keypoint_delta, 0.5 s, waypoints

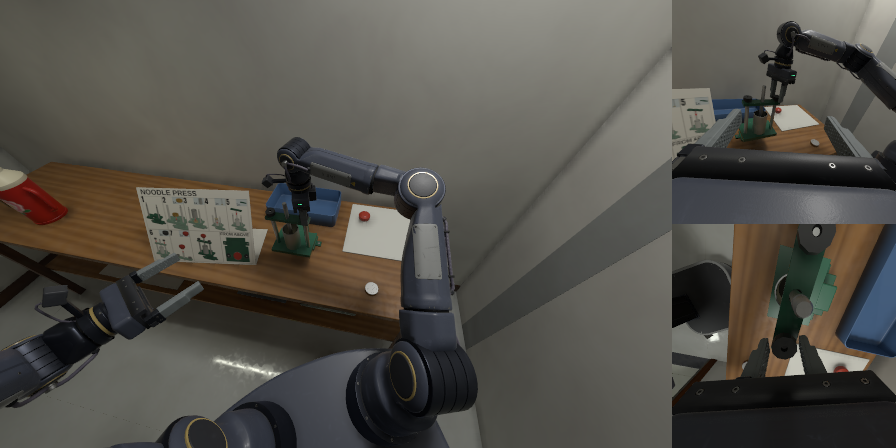R -103 525 507, 0 100 0, -13 0 99, 38. L -320 417 237, 66 7 75, 75 -12 -65, 110. Base. Camera 788, 0 74 67, 100 0 0

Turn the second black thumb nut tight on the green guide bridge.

R500500500546500537452501462 L500500500500500500500500500
